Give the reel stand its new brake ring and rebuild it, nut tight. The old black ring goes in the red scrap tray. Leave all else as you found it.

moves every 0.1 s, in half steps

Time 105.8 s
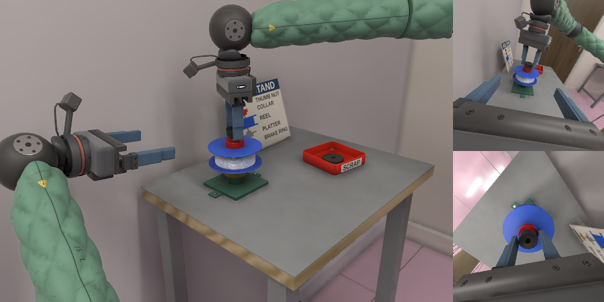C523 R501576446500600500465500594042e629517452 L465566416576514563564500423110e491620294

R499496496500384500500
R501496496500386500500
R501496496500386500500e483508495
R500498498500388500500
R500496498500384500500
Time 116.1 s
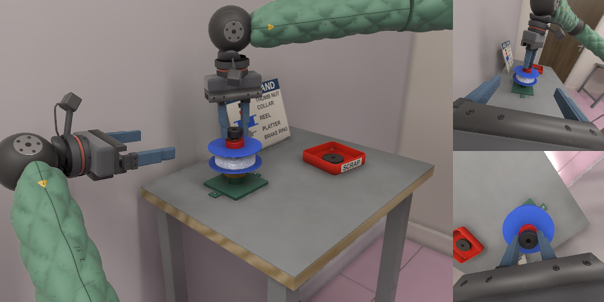C523 R501576446500600500401500485034e629512450 L465566416576514563564500423110e491620294

R501496496500612500500e482516499
R501496496500614500500e482514499
R501496496500616500500e482514499
R501496496500614500500e482514499
R501496496500612500500e482514499
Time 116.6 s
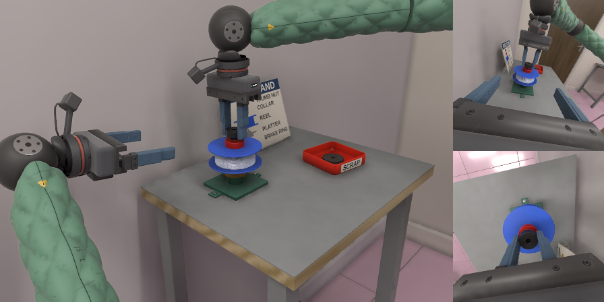C523 R501576446500600500435500576034e629513450 L465566416576514563564500423110e491620294

R501496496500614500500e482512499
R501496496500614500500e480514499
R501496496500616500500e480512497
R500496498500614500500e480512497
R500496498500614500500e480512499
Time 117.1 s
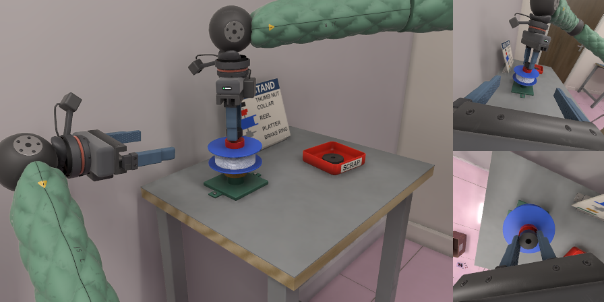C523 R501576446500600500531500595034e629513450 L465566416576514563564500423110e491620294

R500496498500616500500e480512499
R500496498500614500500e480514499
R500496498500614500500e480512497
R500496498500614500500e480510497
R500496498500614500500e480514499
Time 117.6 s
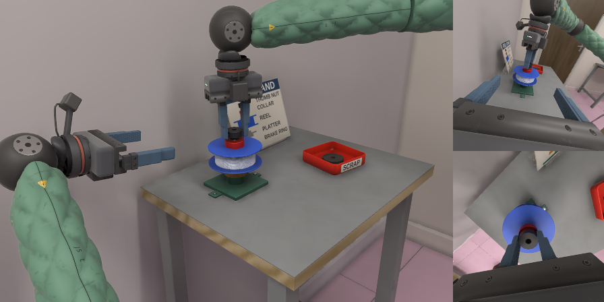C523 R501576446500600500598500521034e629513450 L465566416576514563564500423110e491620294

R500496498500614500500e480514499
R500496498500614500500e480514499
R500496498500614500500e480510497
R500496498500614500500e480510497
R500496498500606500500e480510497
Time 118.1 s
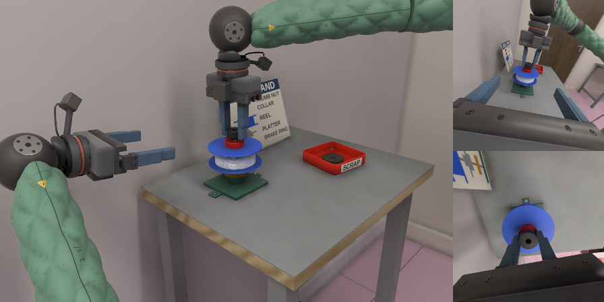C523 R501576446500600500569500427034e629513450 L465566416576514563564500423110e491620294

R500496498500568500500
R501496496500526500500
hold
hold
R500496498500500500510
R500496498500500500508
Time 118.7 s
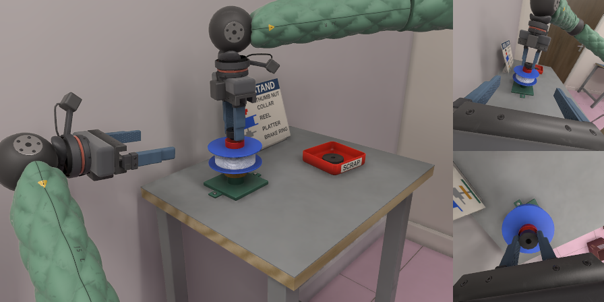C523 R501576446500600500544500410034e629512450 L465566416576514563564500423110e491620294

hold
hold
R501498496500492500500
R501498496500454500500e481528505
R503496496500414500500e483534507
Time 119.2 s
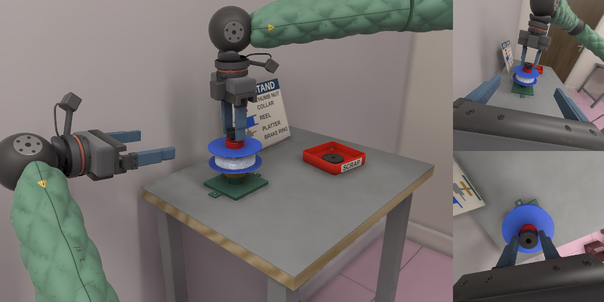C523 R501576446500600500555500416042e629513450 L465566416576514563564500423110e491620294

R502496498500392500500e483536507
R500496498500388500500
R501498496500386500500
R501496496502384500500
R501494496502388500500
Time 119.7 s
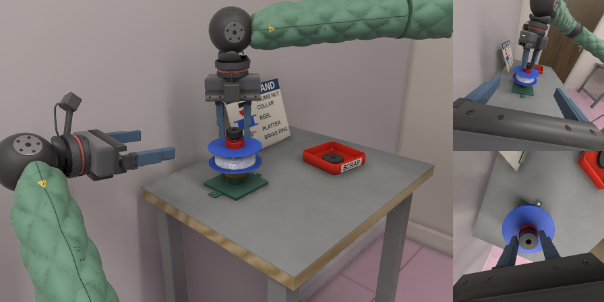C523 R501576446500600500600500503042e629517452 L465566416576514563564500423110e491620294

R501494496500388500500
R501496496500388500500
R500498498500386500500e480508497
R500498498500388500500
R501496496500386500500
